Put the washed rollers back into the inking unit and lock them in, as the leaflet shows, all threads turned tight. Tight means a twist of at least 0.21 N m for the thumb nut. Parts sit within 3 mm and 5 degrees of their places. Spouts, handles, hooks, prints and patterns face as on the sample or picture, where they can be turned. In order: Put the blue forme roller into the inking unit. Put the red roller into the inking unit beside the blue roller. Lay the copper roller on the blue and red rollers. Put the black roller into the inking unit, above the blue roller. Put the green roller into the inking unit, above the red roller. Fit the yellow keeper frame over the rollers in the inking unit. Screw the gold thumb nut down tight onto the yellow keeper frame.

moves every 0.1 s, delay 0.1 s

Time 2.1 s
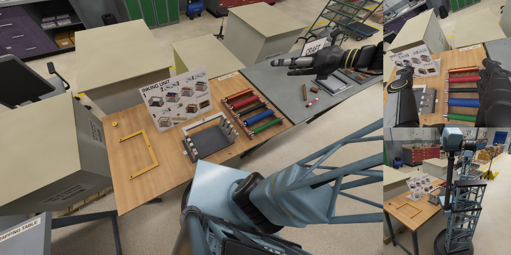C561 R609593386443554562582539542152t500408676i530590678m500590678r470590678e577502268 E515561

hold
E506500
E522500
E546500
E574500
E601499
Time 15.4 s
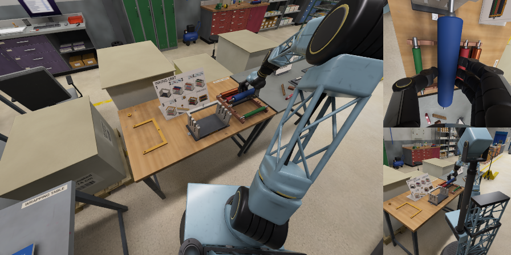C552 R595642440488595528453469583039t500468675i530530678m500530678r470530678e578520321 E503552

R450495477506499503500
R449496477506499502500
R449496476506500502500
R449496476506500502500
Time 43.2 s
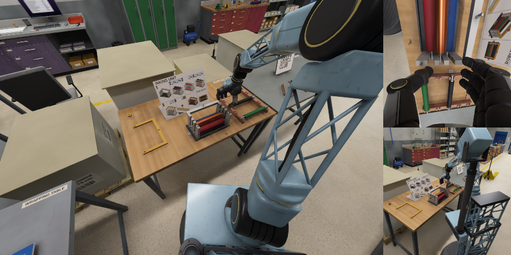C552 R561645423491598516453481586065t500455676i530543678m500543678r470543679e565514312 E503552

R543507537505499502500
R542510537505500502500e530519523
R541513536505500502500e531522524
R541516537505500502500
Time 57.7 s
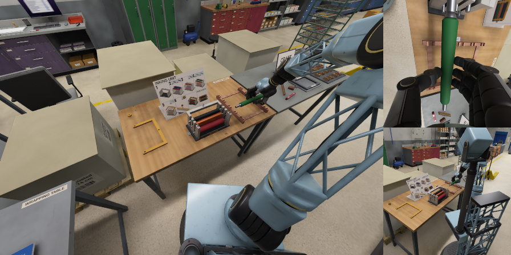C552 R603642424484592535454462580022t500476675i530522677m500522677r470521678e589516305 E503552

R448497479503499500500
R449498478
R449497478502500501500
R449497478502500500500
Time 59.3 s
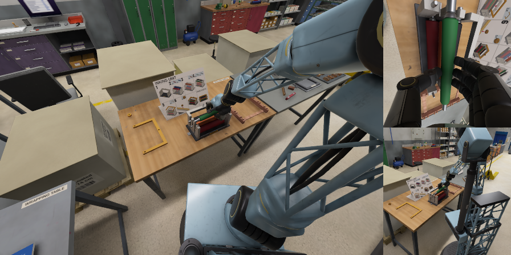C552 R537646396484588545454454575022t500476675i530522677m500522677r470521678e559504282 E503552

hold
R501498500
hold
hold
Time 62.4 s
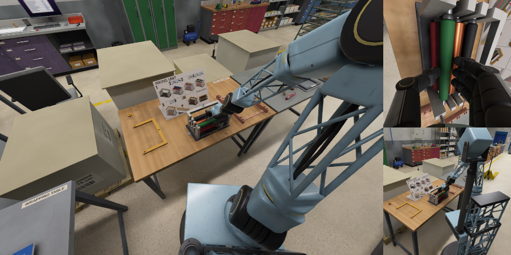C552 R536662396479588542457453577025t500474675i530523678m500522678r470522678e571509298 E503552

R502450497499500500500t500490500i500510500m500510500r500511500
R500453498t500488500i500512500m500512500r500512500
R499463500t500487500i500512500m500513500r500512500
R500476500t500487500i500512500m500512500r500512500
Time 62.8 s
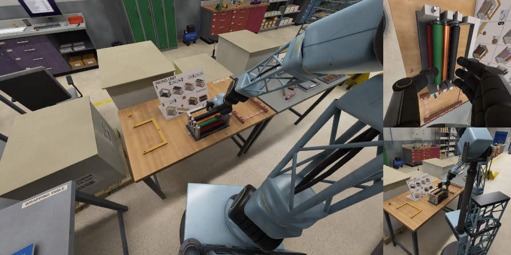C552 R537642395479588542458453577043t500466676i530532678m500532678r470532678e562504280 E503552

R501489501t500487500i500512500m500512500r500512500
Rt500488500i500511500m500511500r500511500
R500500500r500508500
hold
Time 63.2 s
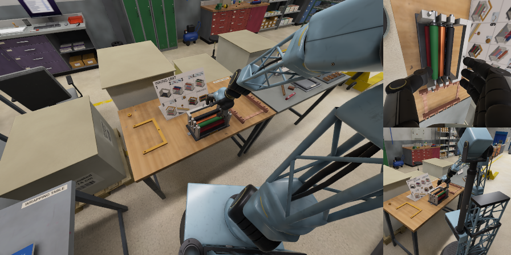C552 R537635395479588542457453577071t500452676i530546678m500546678r470546678e558503275 E503552

Rt500498500
B503500508
B509500522
R499500501 B517501539
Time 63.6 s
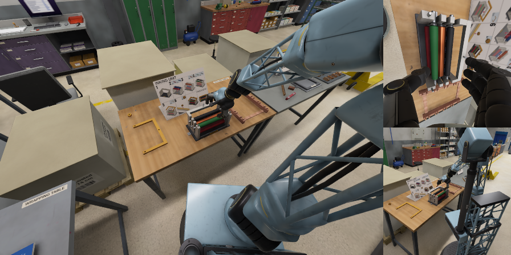C552 R537635395478588542458453577079t500448676i530550678m500550678r470550678e558503275 E503552

B523501551
R499500500 B526501560
R499500500 B528502565
B529502568
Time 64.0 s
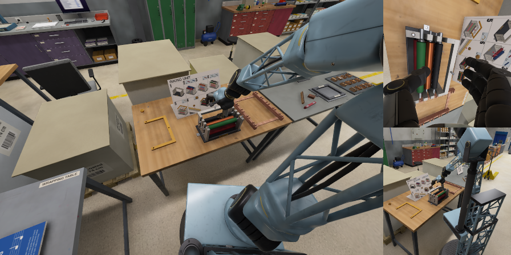C552 R536635395478588542458453577079t500448676i530550678m500550678r470550678e558503274 E503552

B528502563
B524501555
B519501544
B513501530
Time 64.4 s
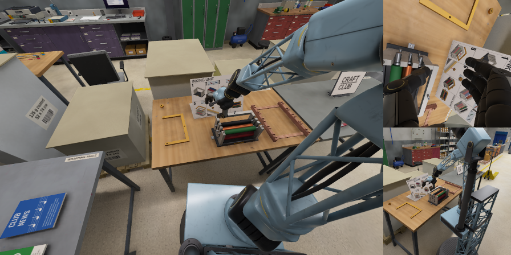C552 R536635395479588542457453577079t500448676i530550678m500550678r470550678e558503274 E503552

R501500499 B506500514
R503500499
hold
hold
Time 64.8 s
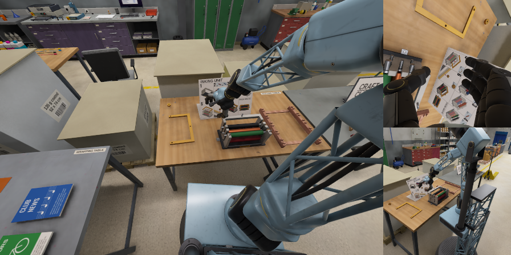C552 R537635395479588542457453577079t500448676i530550678m500550678r470550678e558503275 E503552

R499500501
hold
hold
hold
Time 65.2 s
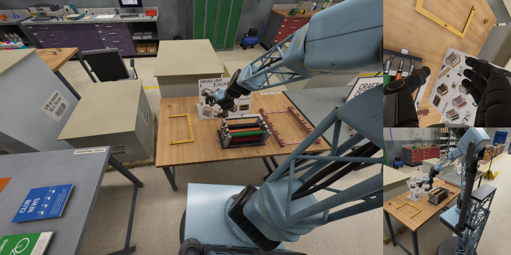C552 R537635395479588542457453577079t500448676i530550678m500550678r470550678e558503275 E503552

Rt500498501i500504501m500502501r500503501
Rt500489503i500515501m500511502r500521501
Rt500475504i500542498m500525503r500542497
Rt500466500i500556489m500533500r500557487
Rt500470498i500549485m500529498r500545485
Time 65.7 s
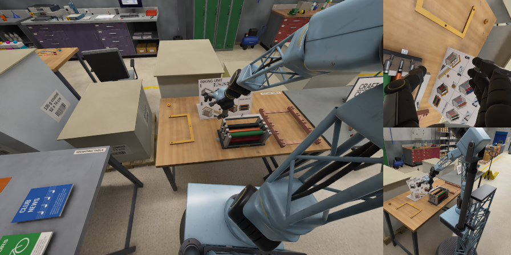C552 R537635395479588542457453577112t500432679i530577679m500567681r470579679e558503275 E503552

Rt500480496i500530485r500529486
Rt500491498i500516489r500514490
Ri500511491r500511491
Ri500508493
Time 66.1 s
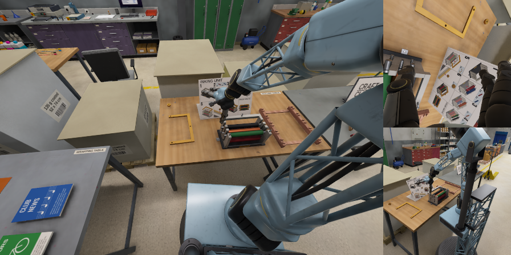C552 R537635395479588542457453577152t500408676i530619662m500590678r470618662e558503275 E503552

R497502501500497498500t500503500m500497500
R489507502499492495500t500507500m500494500
R480512504499486492500t500509500m500491500
R472513506498481490500t500510499m500490499
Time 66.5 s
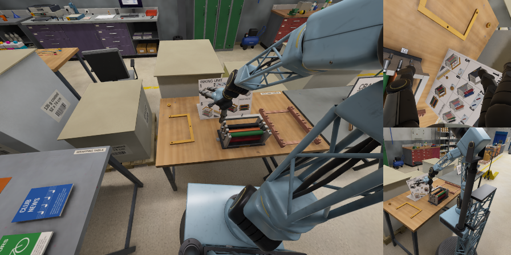C552 R534637395480590539449456574149t500412677i530625657m500585679r470624657e559503277 E503552

R467513507497478489500t500509499m500490499
R463512508496477489500t500508499m500490499
R460510509494476489500t500507500m500490500
R458511509493475489500t500506500m500489500
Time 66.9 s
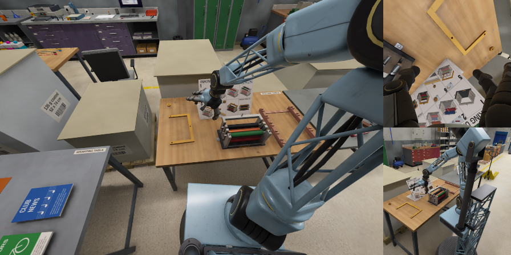C552 R520643398483594529422469555126t500423676i530625657m500572678r470624657e563506290 E503552

R462521509493473490500t500507500m500489501e506520555
R467532508493472491500t500507499m500488500
R474540507493471492500t500508499m500488500
R478544505493471493500t500508500m500489500e498532558
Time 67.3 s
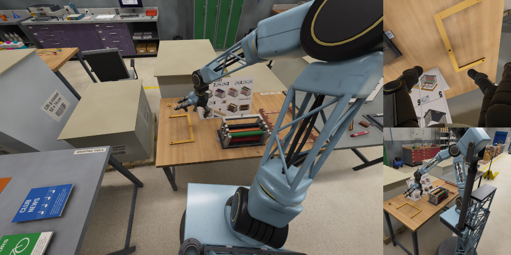C552 R504654401490599513403487522104t500431676i530625657m500559678r470624657e565514312 E503552

R483544504493474495500t500508500m500489499e497532552
R487541503494479497500t500509500m500489494e498531545
R492535502496487498500t500509500m500488489
R496529500498494499500t500510500m500489485
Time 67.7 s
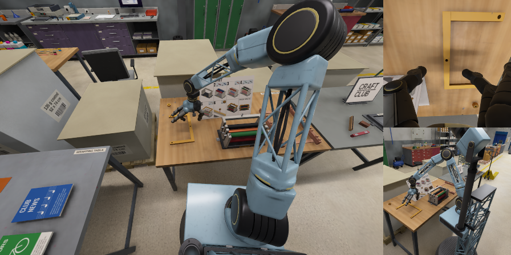C552 R498672402494600500401494488081t500440676i530625657m500544675r470624657e564527334 E503552

R498522500t500510500m500490488
R499516500t500509498m500492493
R500510500t500510493m500497497
Rt500511488m500498499
